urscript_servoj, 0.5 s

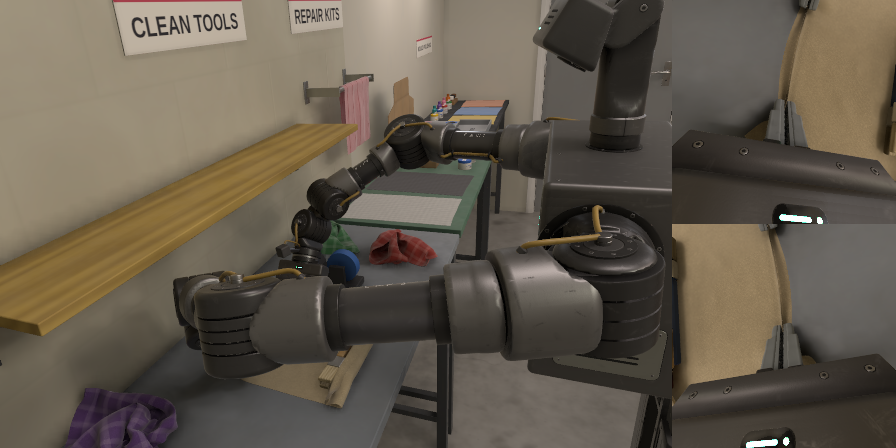R joints 92 20 -122 71 -26 31 -114, 634 -83 17, 0 60 -80, 100 1 1, 2. L joints 86 21 -107 67 -40 26 -124, 639 77 17, 1 -61 -80, -100 -1 -1, 3. Torso joints 735. Base. Camera 128 759 637, 38 -84 -38, -92 -38 -8
servoj([1.5979, 0.3488, -2.1379, 1.2342, -0.4496, 0.5344, -1.9964]) # right
rq_move(249) # right
servoj([1.4935, 0.3634, -1.8743, 1.1716, -0.7038, 0.4614, -2.1642]) # left
rq_move(249) # left
set_torso([0.735])
set_base([0.000, 0.000, 0.0000])

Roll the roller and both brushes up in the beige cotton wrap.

servoj([1.5959, 0.3491, -2.1393, 1.2348, -0.4515, 0.5360, -1.9967]) # right
rq_move(242) # right
servoj([1.4932, 0.3627, -1.8759, 1.1740, -0.7083, 0.4611, -2.1610]) # left
rq_move(242) # left
set_base([0.000, 0.000, 0.0002])
